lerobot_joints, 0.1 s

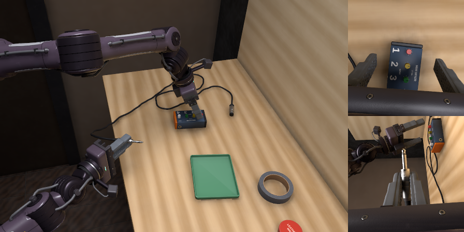R joints 32 4 -63 90 -14 -4 -62, 443 302 131, 27 96 0, 6 -1 -100, 12. L joints 107 5 113 75 56 4 36, 562 582 81, 34 20 -92, 49 -87 0, 88. Torso joints 661. Camera 781 -272 849, -24 69 -68, 93 36 4
{"right_j1.pos": 32.1, "right_j2.pos": 3.6, "right_j3.pos": -63.2, "right_j4.pos": 89.6, "right_j5.pos": -13.6, "right_j6.pos": -3.9, "right_j7.pos": -61.7, "right_grip.pos": 11, "left_j1.pos": 107.4, "left_j2.pos": 5.0, "left_j3.pos": 113.1, "left_j4.pos": 75.0, "left_j5.pos": 55.9, "left_j6.pos": 4.4, "left_j7.pos": 35.7, "left_grip.pos": 80, "t1.pos": 661.0}

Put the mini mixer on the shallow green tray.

{"right_j1.pos": 32.1, "right_j2.pos": 3.5, "right_j3.pos": -63.2, "right_j4.pos": 89.6, "right_j5.pos": -13.6, "right_j6.pos": -3.9, "right_j7.pos": -61.7, "right_grip.pos": 0, "left_j1.pos": 106.9, "left_j2.pos": 5.5, "left_j3.pos": 113.4, "left_j4.pos": 74.0, "left_j5.pos": 55.7, "left_j6.pos": 4.4, "left_j7.pos": 35.8, "left_grip.pos": 80, "t1.pos": 660.9}
